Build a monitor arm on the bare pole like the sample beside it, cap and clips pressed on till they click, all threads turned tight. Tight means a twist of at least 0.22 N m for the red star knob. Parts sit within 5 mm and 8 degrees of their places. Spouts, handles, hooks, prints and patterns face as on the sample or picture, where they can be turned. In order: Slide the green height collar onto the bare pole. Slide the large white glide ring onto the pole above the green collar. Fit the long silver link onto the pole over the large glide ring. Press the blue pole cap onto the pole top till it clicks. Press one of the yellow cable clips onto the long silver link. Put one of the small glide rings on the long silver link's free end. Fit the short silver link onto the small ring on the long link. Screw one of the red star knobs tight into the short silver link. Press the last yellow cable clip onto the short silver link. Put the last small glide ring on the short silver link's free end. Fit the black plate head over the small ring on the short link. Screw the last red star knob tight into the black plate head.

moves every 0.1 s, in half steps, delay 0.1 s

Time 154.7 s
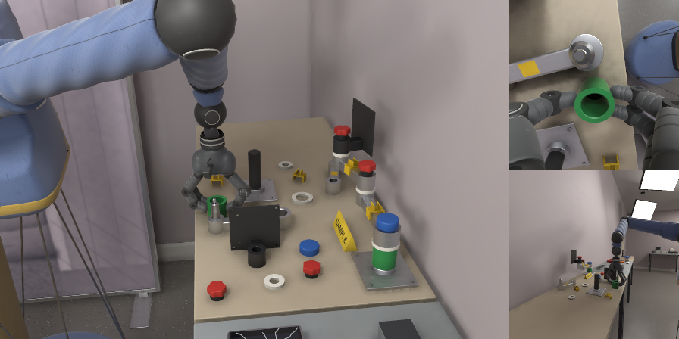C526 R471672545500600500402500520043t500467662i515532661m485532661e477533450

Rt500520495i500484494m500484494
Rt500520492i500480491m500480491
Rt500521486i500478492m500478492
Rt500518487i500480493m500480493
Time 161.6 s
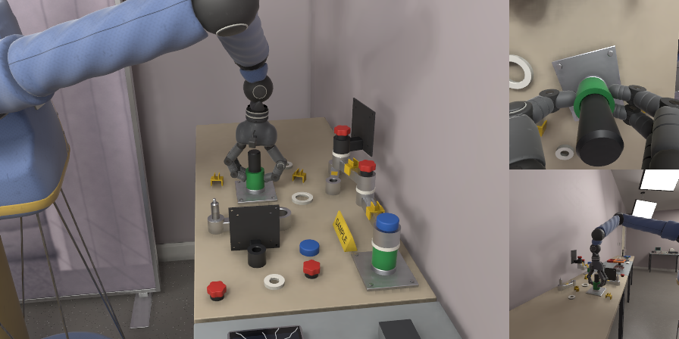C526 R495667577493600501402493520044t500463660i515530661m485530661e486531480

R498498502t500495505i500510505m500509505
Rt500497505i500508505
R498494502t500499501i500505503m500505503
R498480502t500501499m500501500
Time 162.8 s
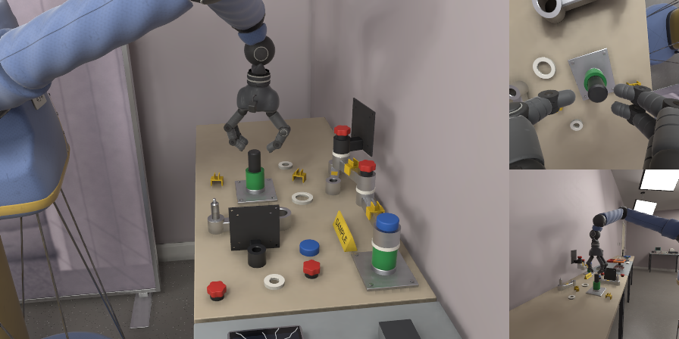C526 R499640575494600501405494530055t500461664i515538666m485538665e478516474

R552498481496536498500
R552516479498536498500
R550522481498536496500
R546528483498536496500
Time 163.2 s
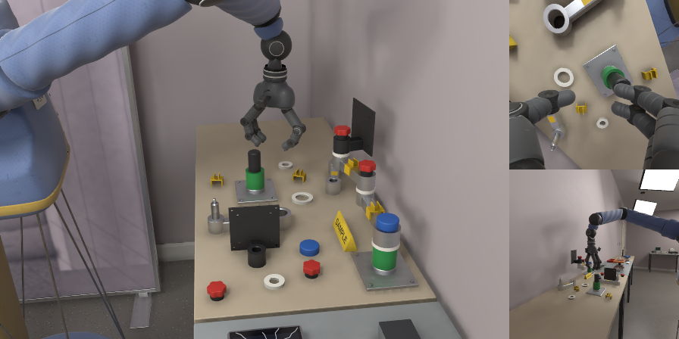C526 R511641571495600501416495554055t500461664i515538666m485538665e479520472

R544532485498538496500e512528500
R542538485498538496500
R538542485498536496500
R534546487498536496500
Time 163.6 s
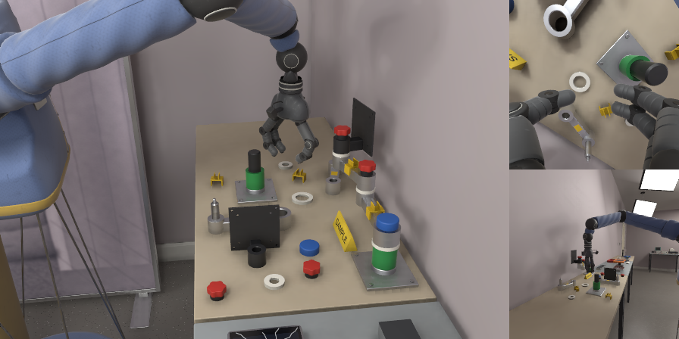C526 R520647568497600500431498573055t500461664i515538666m485538665e481524472

R530550488500536496500
R522560492500530496500
R516568494500520496500e518550504
R508560498500510498500e514538508
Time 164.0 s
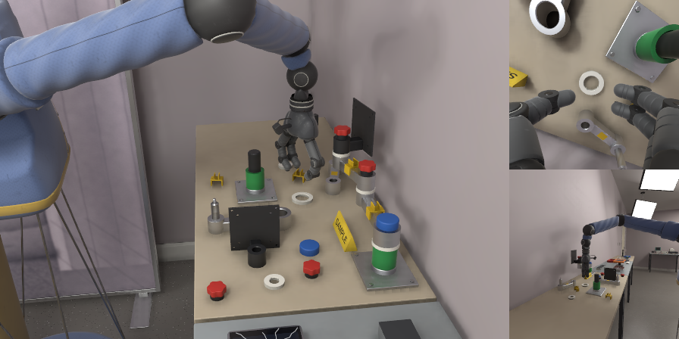C526 R527661565499600500453499588055t500461664i515538666m485538665e486536472

R502540500500504498500
R498518500
R496504500
hold
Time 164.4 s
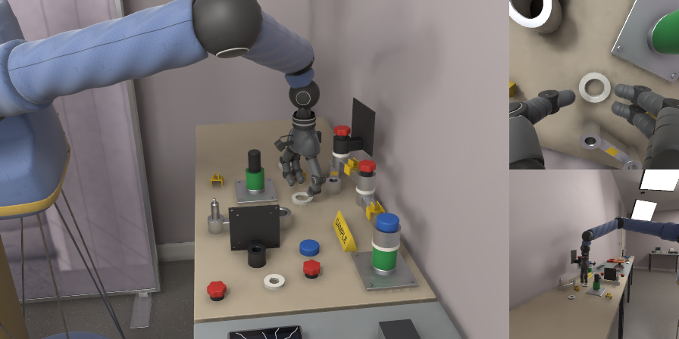C526 R528669564500600500456500590055t500461664i515538666m485538665e487539473

hold
R498508502
R498520502
R496528502
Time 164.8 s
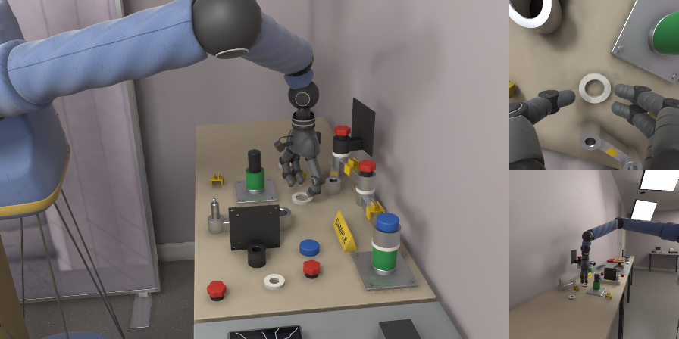C526 R528670564500600500456500590055t500461664i515538666m485538665e487540473

R496528502
R496522502
R498514502t500502497i500496495m500496495
R498506502t500505495m500495495
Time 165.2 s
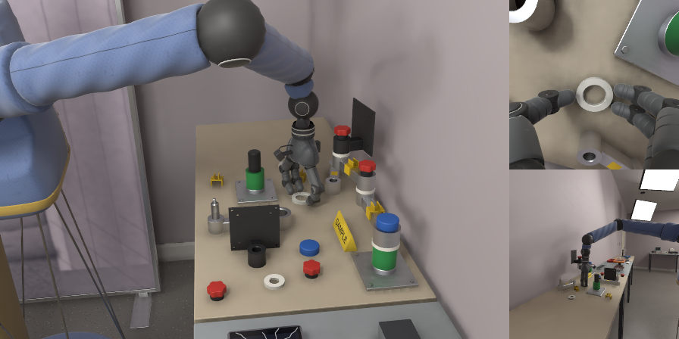C526 R528676564500600500456500590054t500461664i515538666m485538665e488543474

R498506502t500504495i500496495
Rt500502499i500501500m500501500
Rt500501503i500499501m500499501
hold
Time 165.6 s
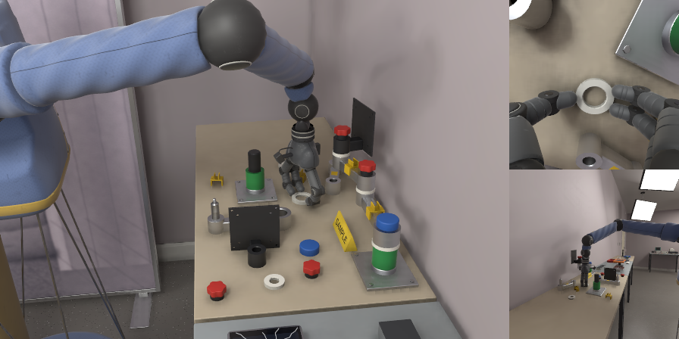C526 R528677565500600500456500590049t500464660i515535661m485535661e488544474

Rt500502501i500497498m500497498
Rt500502499
R498498502m500497498
hold
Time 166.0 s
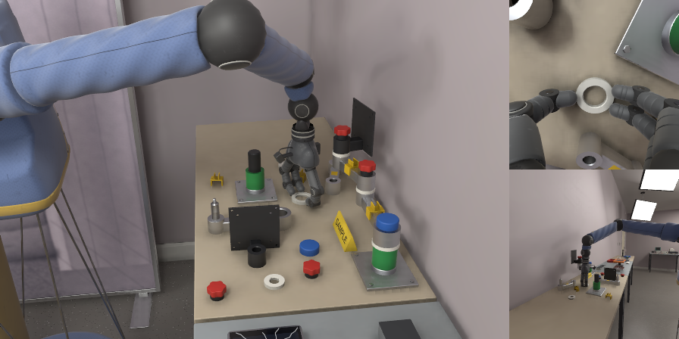C526 R528677565500600500456500590048t500463661i515534660m485534660e488544474

Rt500503498i500497499
Rt500504497m500497499
hold
R498496500t500504498i500496499m500496499
R498490500
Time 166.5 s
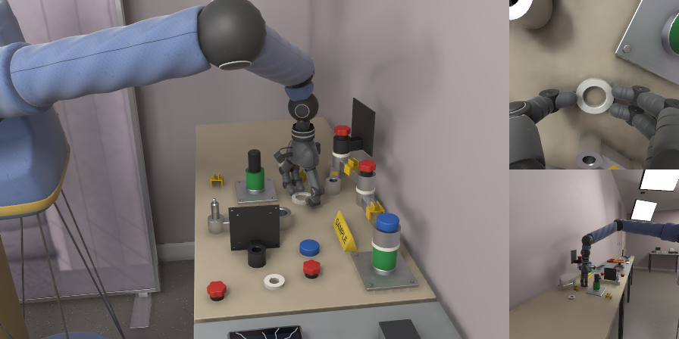C526 R528676565500600500456500590047t500465659i515533660m485534660e488544474

R498480502t500505499i500495499m500495499
R498466502e496482500
R496450502t500506498i500495498m500493498e492470498
R492428504
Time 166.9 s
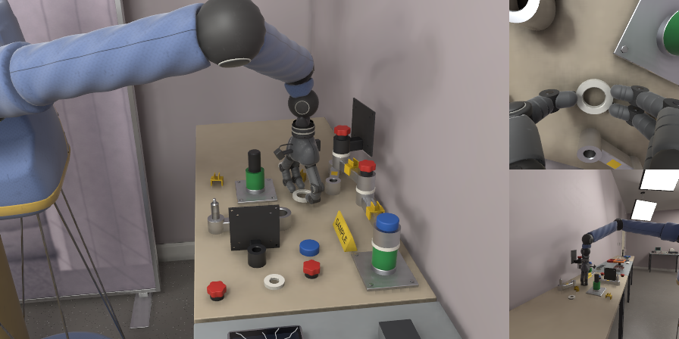C526 R528673564500600500456500590046t500465660i515532660m485534660e487542473

R484412506t500507497m500492498
R472402510
R460404517t500508496i500497499m500491497e482450500
R442418523e482450504
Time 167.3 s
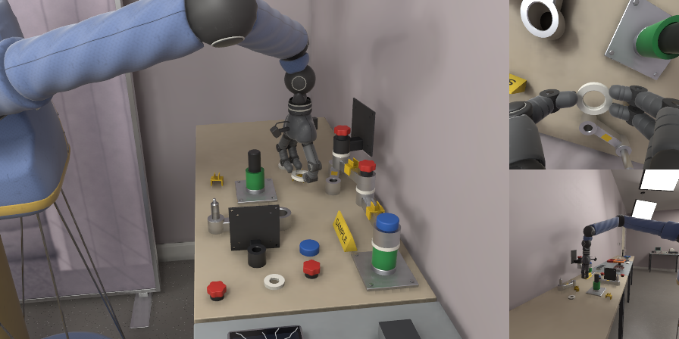C526 R524654566501600500456500590044t500465660i515529659m485534661e483529470

R428430531
R417444535
R413456535
R420470531
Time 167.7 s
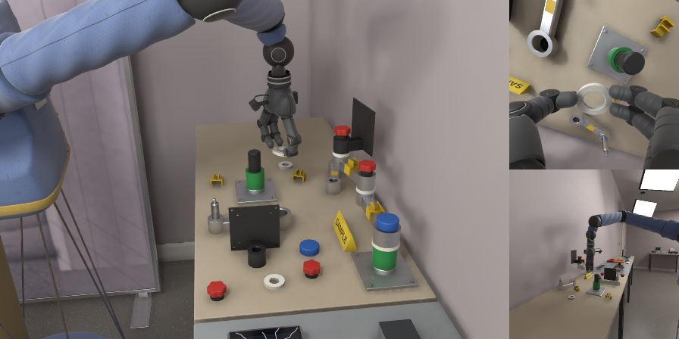C526 R509640572501600500456500590044t500465659i515529659m485534661e480521472

R432482527e498488514
R452506519
R470524514
R486530508
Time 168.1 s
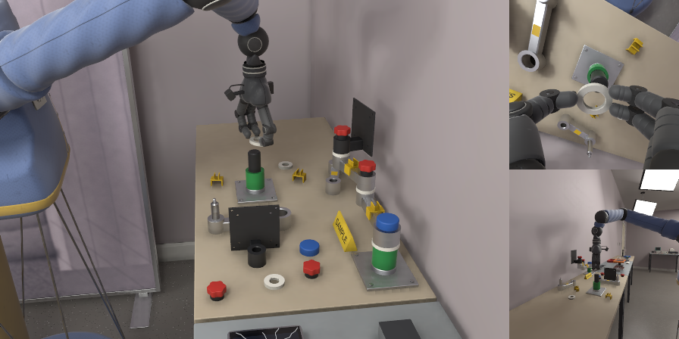C526 R497639576501600500456500590044t500465659i515529659m485534661e480520474

R494524504500500502500
R498512502i500498500m500490496
hold
hold
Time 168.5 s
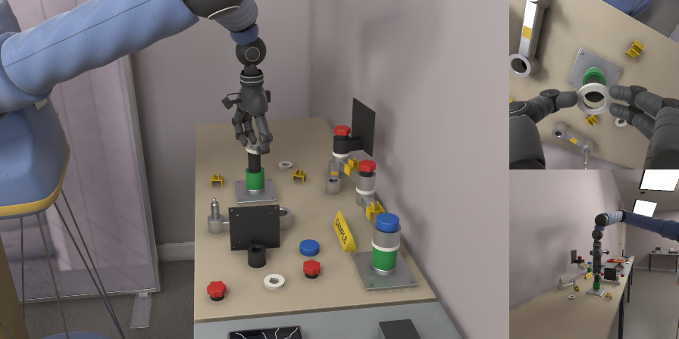C526 R496644577500600500456500590044t500465659i515529659m485534661e481523475

hold
R498482502
R498466506
R496464518
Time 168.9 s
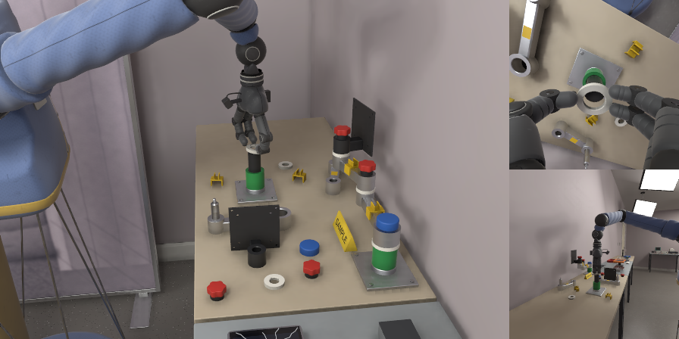C526 R496642577500600500456500590044t500465659i515529659m485534661e481521474

R491476536e502486530
R491498560e511498556
R491518578e519512574
R491532590e523524586
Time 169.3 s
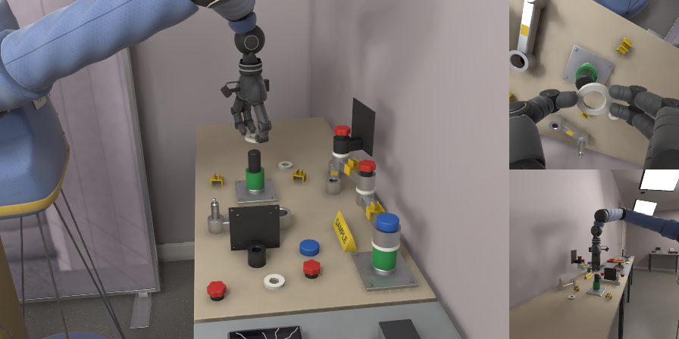C526 R495639586500600500456500590044t500465659i515529659m485534661e482520486

R489536594e523530590
R489546590e521536586
R489560580e521546580
R491576564e521556566
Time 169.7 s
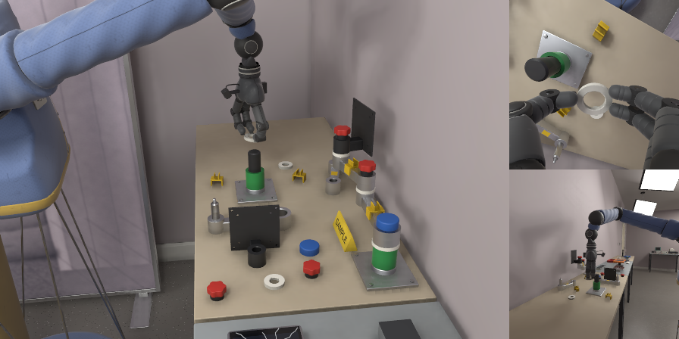C526 R493648605499600499456500590044t500465659i515529659m485534661e486526505

R493588548t500508497i500498500m500489495e521562554
R496592530e519564538
R496586516
R496566506
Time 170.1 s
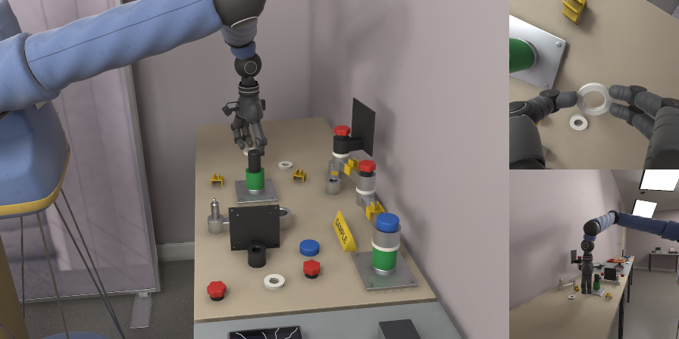C526 R492667614499600499456500590044t500465659i515529660m485534661e490539515

R496544502
R498524500
R498514500
R498508502t500498501i500503501m500503502
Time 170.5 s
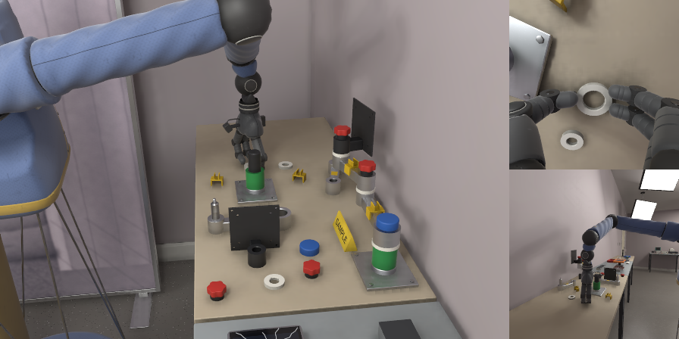C526 R492676614500600500456500590034t500471657i515528659m485526657e492544515

R498506502
Rt500494503
Rt500494503
R498498502m500504503
